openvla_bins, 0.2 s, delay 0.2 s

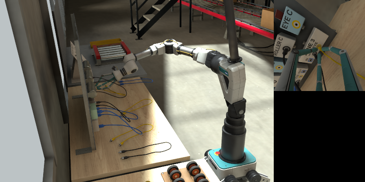R -290 -32 2170, -87 50 2, 45 77 46, 17, tips 0 -13 200, 14 8 200, -12 7 200. Base. Camera 986, -7 -90 -43

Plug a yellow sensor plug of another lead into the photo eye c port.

161 111 129 128 128 128 8 128 131 128 128 128 128 130 127 128 128 128 128
